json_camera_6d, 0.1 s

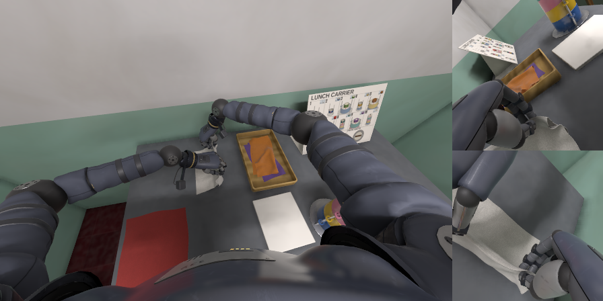R -66 -23 743, 25 48 84, -95 30 11, 0, tips 15 42 122, 21 55 125, 5 56 124, -12 52 122, -28 54 109. L -35 96 645, 25 50 83, -95 30 10, 0, tips 15 -43 122, 21 -56 125, 4 -57 124, -13 -53 122, -28 -55 109. Base. Head -9 54. Camera 666, 0 -58 -81
{"right": {"position": [-0.066, -0.023, 0.743], "rotation": [0.203, 0.823, -0.530, -0.947, 0.304, 0.109], "gripper": 0.000, "thumb": [0.015, 0.042, 0.122], "index": [0.021, 0.055, 0.125], "middle": [0.005, 0.056, 0.124], "ring": [-0.012, 0.052, 0.122], "little": [-0.028, 0.054, 0.109]}, "left": {"position": [-0.035, 0.096, 0.645], "rotation": [0.200, 0.812, -0.548, -0.948, 0.301, 0.100], "gripper": 0.000, "thumb": [0.015, -0.043, 0.122], "index": [0.021, -0.056, 0.125], "middle": [0.004, -0.057, 0.124], "ring": [-0.013, -0.053, 0.122], "little": [-0.028, -0.055, 0.109]}, "base": [0.000, 0.000, 0.000], "head": [-0.150, 0.950]}

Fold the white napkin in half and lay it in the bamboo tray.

{"right": {"position": [-0.055, -0.022, 0.747], "rotation": [0.203, 0.821, -0.534, -0.945, 0.306, 0.112], "gripper": 0.000, "thumb": [0.016, 0.054, 0.117], "index": [0.020, 0.048, 0.122], "middle": [0.005, 0.054, 0.123], "ring": [-0.012, 0.052, 0.122], "little": [-0.028, 0.054, 0.109]}, "left": {"position": [-0.025, 0.098, 0.650], "rotation": [0.202, 0.814, -0.544, -0.947, 0.305, 0.105], "gripper": 0.000, "thumb": [0.017, -0.054, 0.118], "index": [0.021, -0.048, 0.122], "middle": [0.004, -0.054, 0.123], "ring": [-0.013, -0.053, 0.122], "little": [-0.028, -0.055, 0.109]}, "base": [0.000, 0.000, 0.000], "head": [-0.150, 0.947]}
